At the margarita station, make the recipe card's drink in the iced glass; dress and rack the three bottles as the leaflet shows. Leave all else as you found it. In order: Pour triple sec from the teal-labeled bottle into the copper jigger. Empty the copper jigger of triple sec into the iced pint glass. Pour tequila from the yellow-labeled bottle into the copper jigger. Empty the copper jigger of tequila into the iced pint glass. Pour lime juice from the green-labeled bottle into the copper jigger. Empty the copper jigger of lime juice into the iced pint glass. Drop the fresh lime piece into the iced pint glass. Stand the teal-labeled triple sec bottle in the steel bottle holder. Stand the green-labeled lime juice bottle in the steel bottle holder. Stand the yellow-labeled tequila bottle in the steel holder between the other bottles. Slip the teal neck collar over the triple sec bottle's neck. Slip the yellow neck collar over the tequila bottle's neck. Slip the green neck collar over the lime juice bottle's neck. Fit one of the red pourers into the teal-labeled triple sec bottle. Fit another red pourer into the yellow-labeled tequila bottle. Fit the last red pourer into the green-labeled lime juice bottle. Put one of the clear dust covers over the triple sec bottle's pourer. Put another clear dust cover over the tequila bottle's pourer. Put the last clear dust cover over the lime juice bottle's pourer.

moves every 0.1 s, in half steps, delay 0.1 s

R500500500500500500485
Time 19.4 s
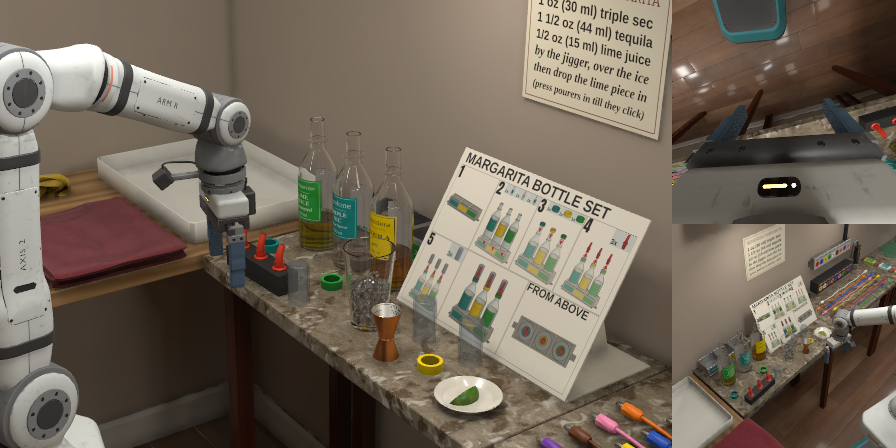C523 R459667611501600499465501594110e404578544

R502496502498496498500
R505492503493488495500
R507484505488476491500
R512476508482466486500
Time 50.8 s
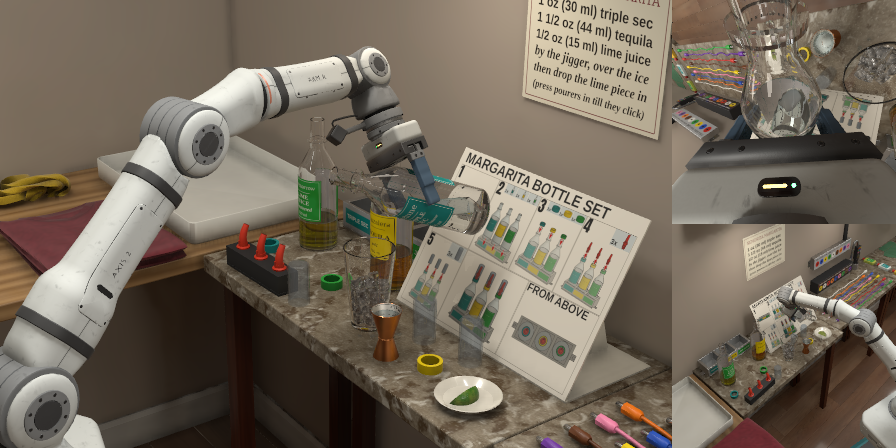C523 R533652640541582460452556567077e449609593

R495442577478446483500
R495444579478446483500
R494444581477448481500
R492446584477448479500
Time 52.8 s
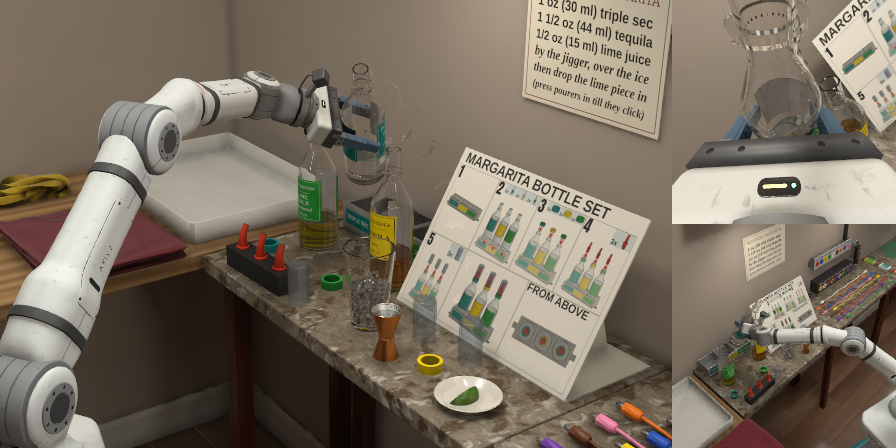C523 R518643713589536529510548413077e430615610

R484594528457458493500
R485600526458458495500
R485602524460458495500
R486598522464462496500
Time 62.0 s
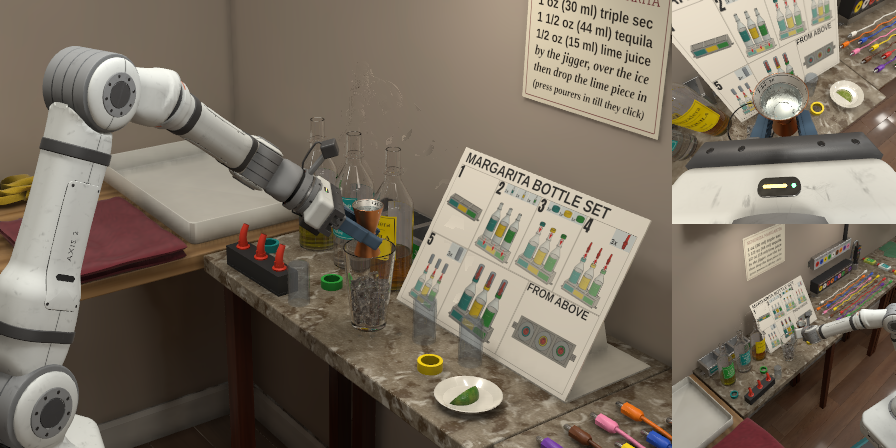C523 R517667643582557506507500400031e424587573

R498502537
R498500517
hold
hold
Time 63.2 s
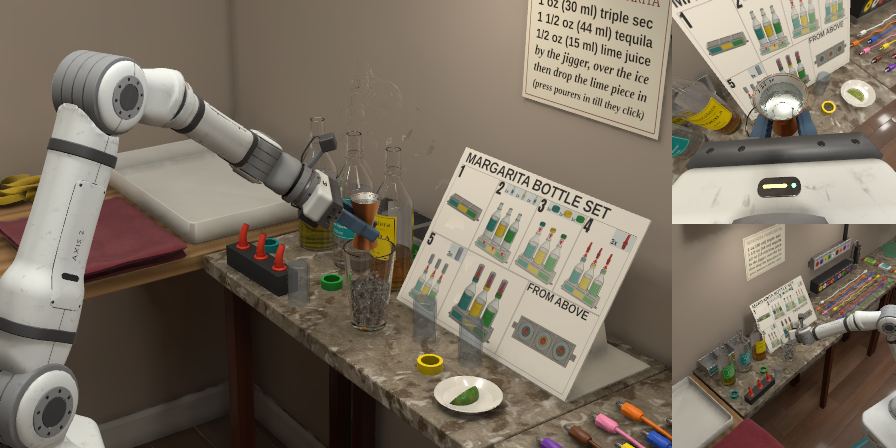C523 R516668649582557506507500400031e425589578

R500500492485500499500
R499500488475498499500
R501498485469500499500
R500496484463500498500
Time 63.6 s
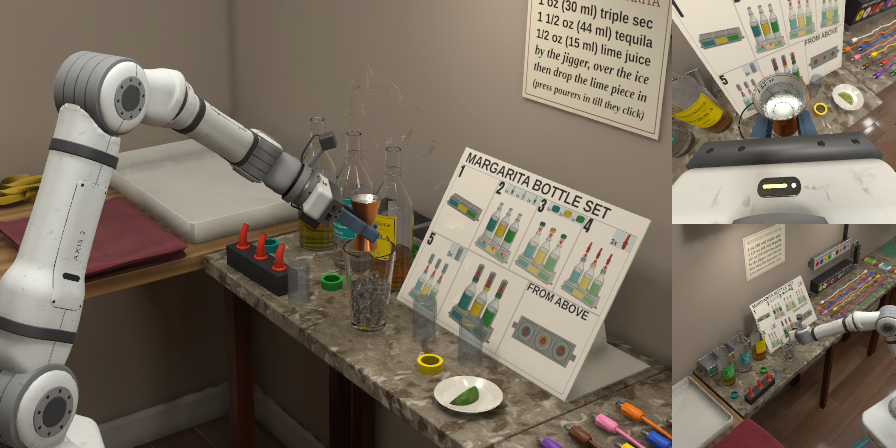C523 R516668648582557499508488401031e426590579

R500496484460500497500
R500498484460500497500
R502500483460500497500
R502504483460500497500
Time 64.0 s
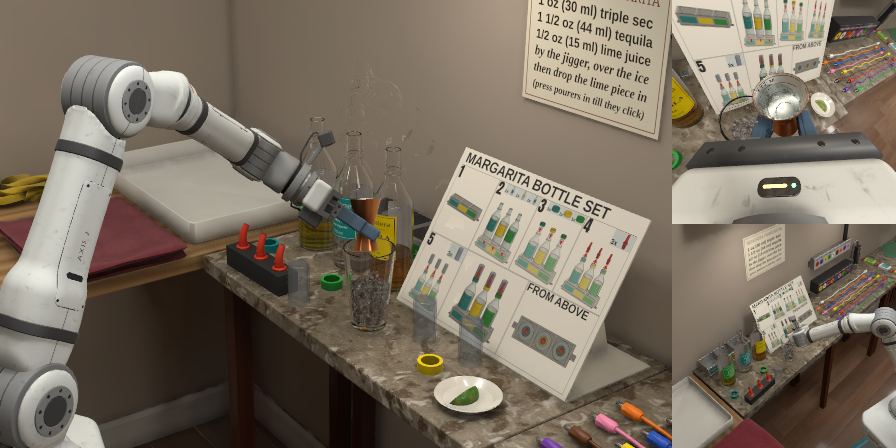C523 R517667644583553484507462408031e427592583

R501508485460500497500
R499508488460500497500
R500508490462500496500
R500504490462500496500
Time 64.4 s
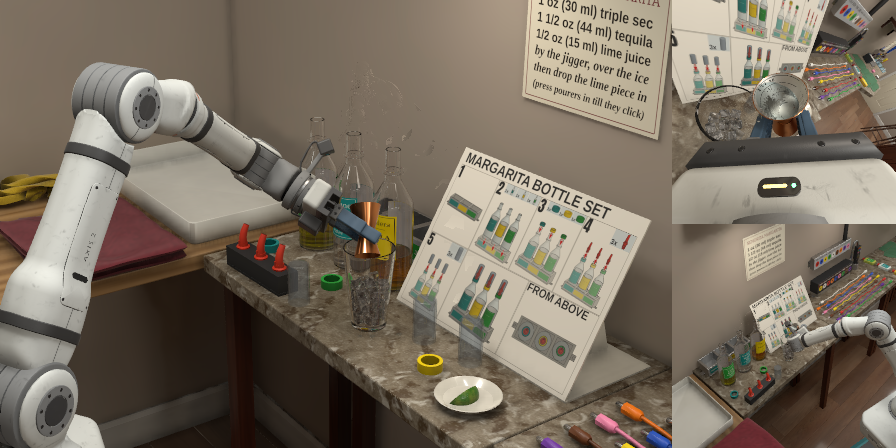C523 R517669642584545470506437422031e428596589

R500502490461500499500
R500496492461500499500
R501492494460500497500
R499488496460500497500
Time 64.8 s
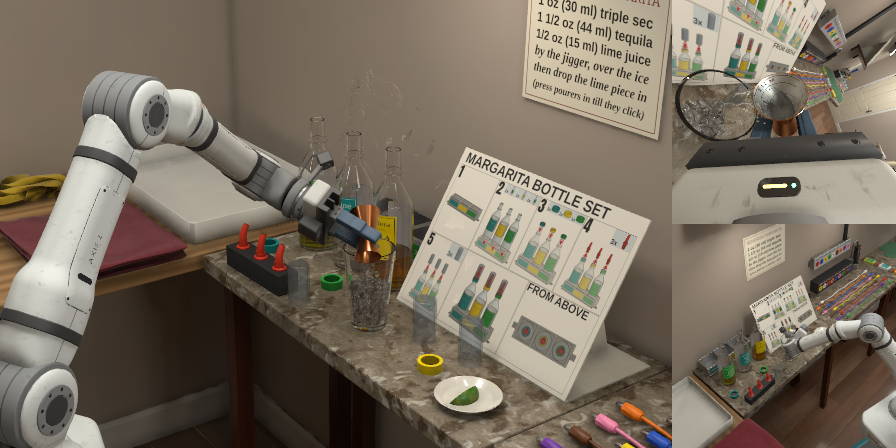C523 R517669640585536460505421439031e430600594

R500488498460500497500
R500486498460500497500
R502484500460500497500
R500478502456498498500
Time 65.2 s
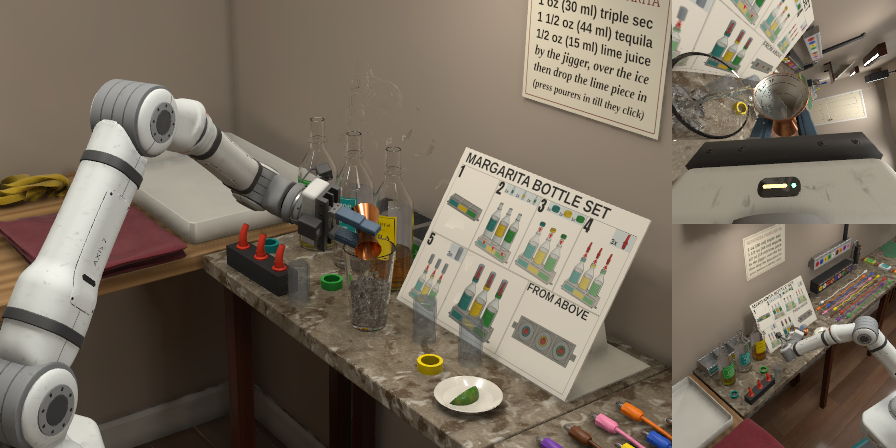C523 R517666639585519451503405468030e431604599

R501474504454498496500
R499476504456500496500
R499480506460500497500
R499484506471500498500
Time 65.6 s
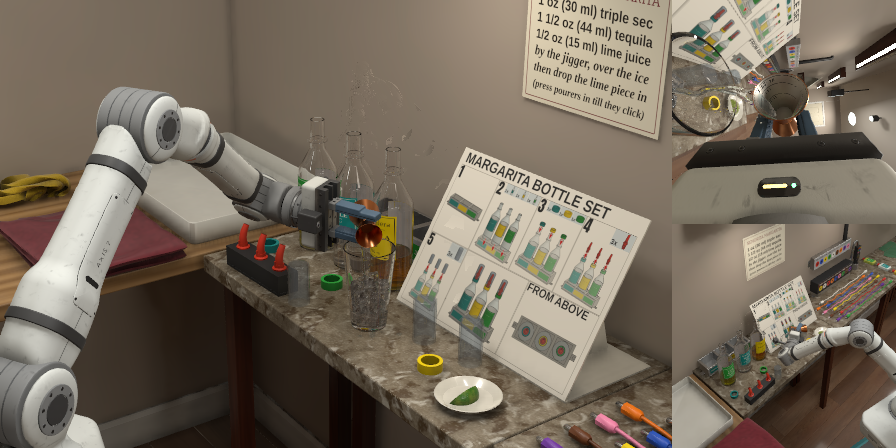C523 R517661640586501448500400498030e432608602

R499490504481500498500
R498494502
hold
R500498498500500500500
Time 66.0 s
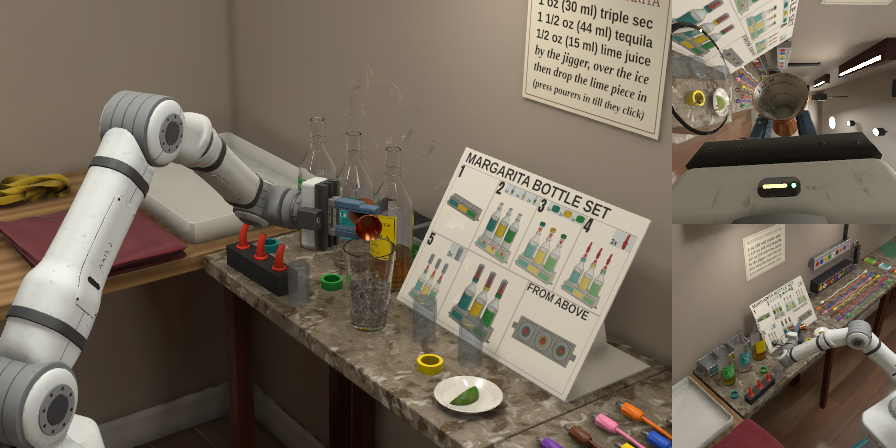C523 R517660641586495449500400510030e433609604

hold
hold
hold
hold
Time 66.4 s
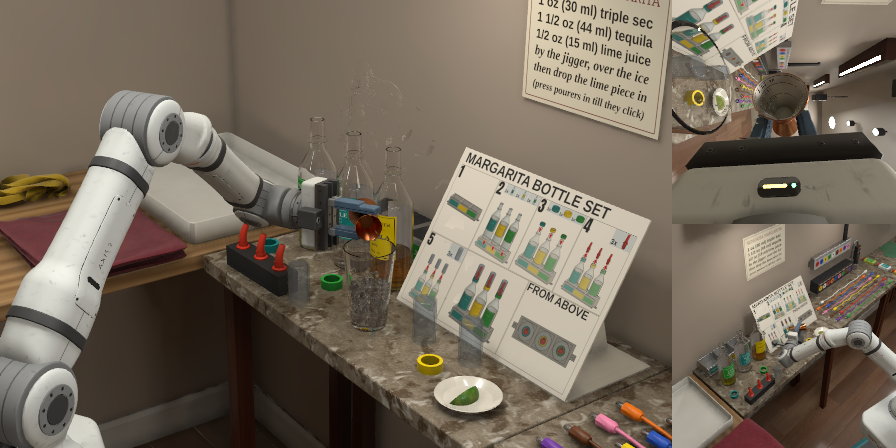C523 R517660641586495449500400510030e433609604

hold
hold
R500502498508500500500
R500506498519500502500
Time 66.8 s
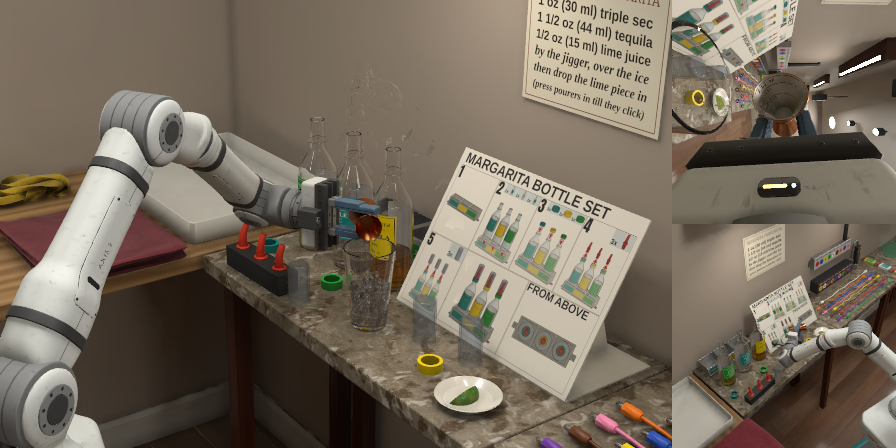C523 R517660641586495449500400510030e433609604

R501512494533500503500
R501516494546500504500
R500518492556500504500
R499516496558500503500
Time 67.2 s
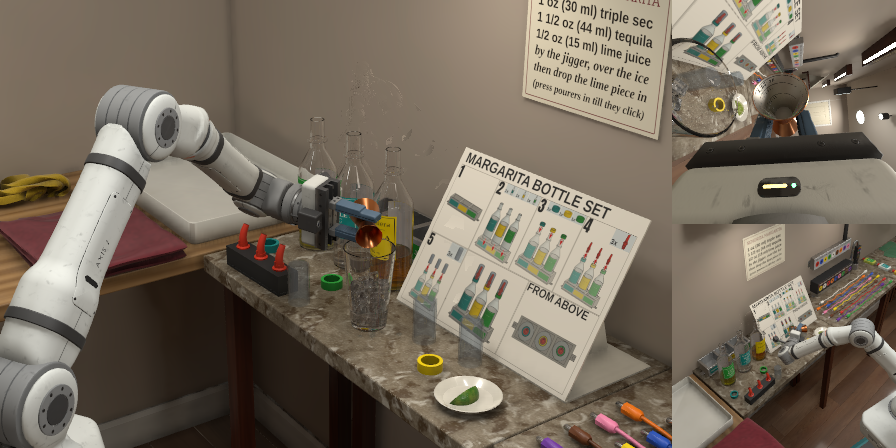C523 R517662640586510449502401484030e432607602

R500514498561502505500
R500512502561500505500
R502514498560500503500
R504522489557498499500
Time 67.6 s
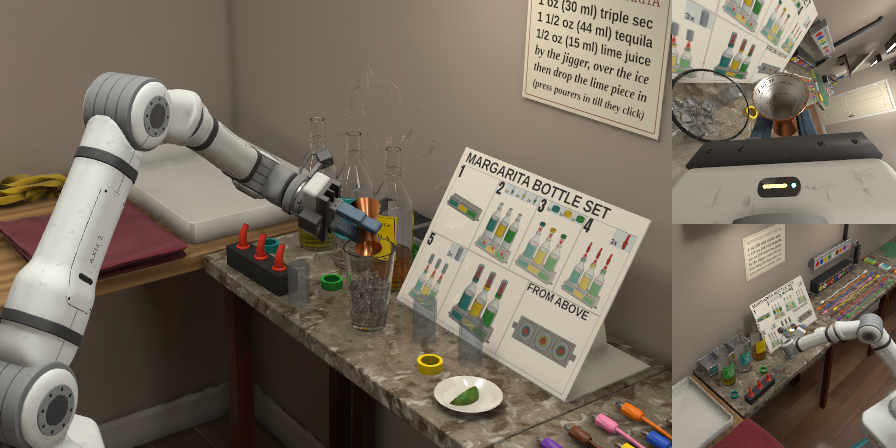C523 R517665640585532459504417445030e430601595

R513538475558496495500
R520550463558496493500
R518562461560494493500
R513568468558492495500
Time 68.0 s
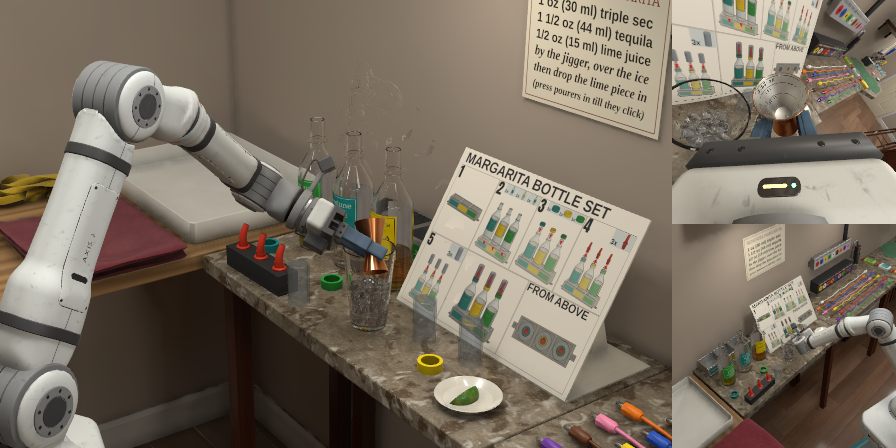C523 R519672635587542474504442419030e429595586

R511582475558494501500
R513592483558496510500
R515596493551500517500
R516588500542504521500
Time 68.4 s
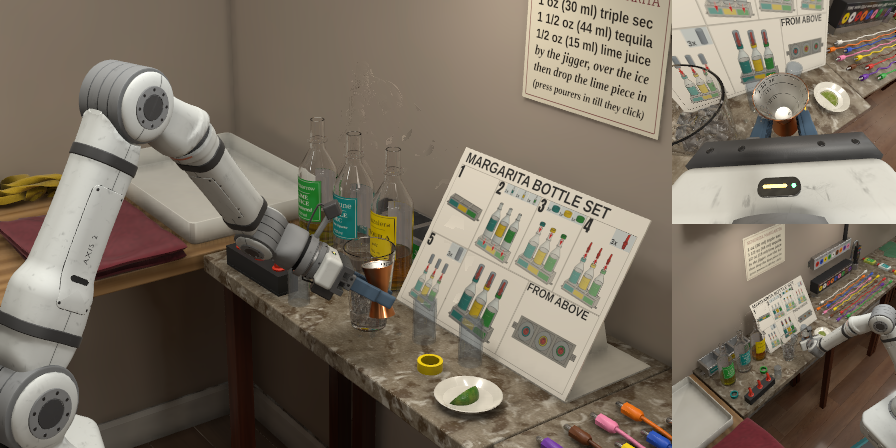C523 R523691630587550499509483402030e433593582

R513574505526504517500
R507562505512502508500
R500544502
R498528500
